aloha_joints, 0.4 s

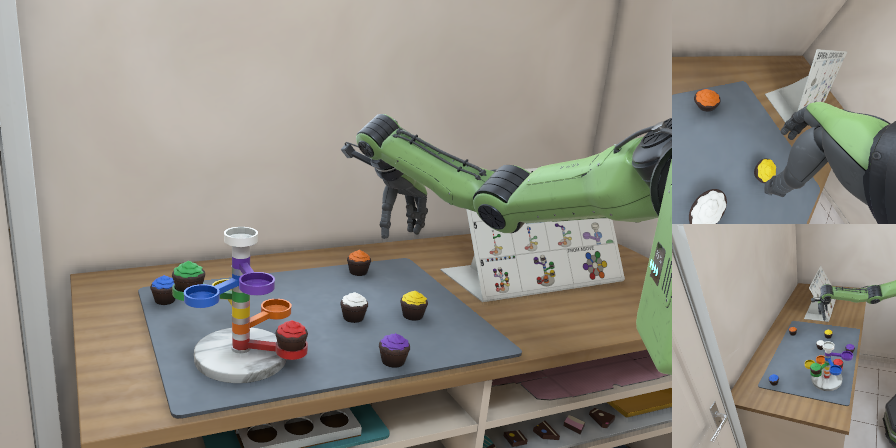R joints 46 48 52 -111 85, 438 -641 195, -1 13 -99, -58 -81 -10, 75, tips 15 2 125, 24 92 126, 7 92 126, -10 40 66. Torso joints 800. Base. Camera 357 684 671, 15 -93 -34, -98 -18 5
[0.795, 0.846, 0.903, -1.936, 1.478, 0.78, 0.015, 0.002, 0.125, 0.024, 0.092, 0.126, 0.007, 0.092, 0.126, -0.010, 0.040, 0.066, 0.800, 0.000, 0.000, 0.000]

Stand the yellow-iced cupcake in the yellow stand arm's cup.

[0.737, 0.808, 0.815, -1.949, 1.768, 0.79, 0.015, 0.001, 0.125, 0.024, 0.092, 0.126, 0.007, 0.092, 0.126, -0.010, 0.040, 0.066, 0.800, 0.000, 0.000, 0.000]
